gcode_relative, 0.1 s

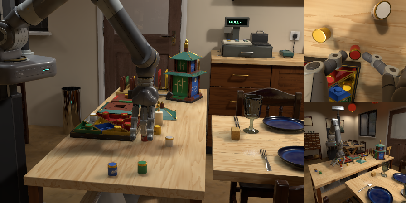R 628 167 47, 0 1 -100, 50 -87 -1, 35, tips 0 -31 175, 30 125 157, 0 27 178, -30 124 157. Base. Camera 1417 -949 515, -54 80 -25, 83 56 2

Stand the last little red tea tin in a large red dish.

G91 G1 X0.2 Y0.3 Z-0.5 A0.0 B0.0 C0.0 S27.0
M100 (thumb) 0.0 1.0 0.0
M100 (middle) 0.0 -1.3 0.0
